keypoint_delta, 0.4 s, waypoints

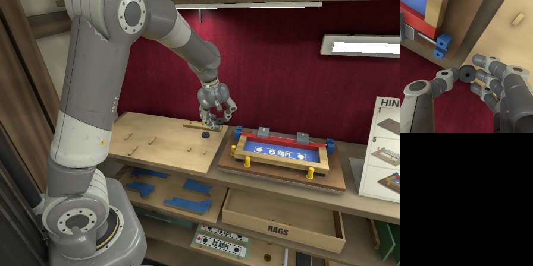R 57 474 826, 19 94 26, -97 22 -9, 29, tips 0 -25 176, 30 19 177, 0 27 179, -30 20 177. Camera 582, -3 54 84, 100 5 0

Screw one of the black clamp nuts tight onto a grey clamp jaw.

R611482505465519455493504470t500505499i500500500m500491498r500500500
